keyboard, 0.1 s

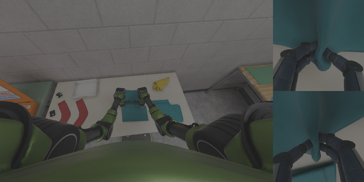R 51 950 339, -1 99 15, -2 -15 99, 3, tips 0 -17 144, 12 4 145, -12 3 146. L -140 951 334, -1 99 14, 3 14 -99, 3, tips 0 14 144, 12 -7 146, -12 -5 146. Base. Head 0 62. Camera 1824, 0 88 47, 100 0 0

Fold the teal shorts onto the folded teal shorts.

R> d1 r10 w1 i2 x3 L> r10 w1 i3 x3
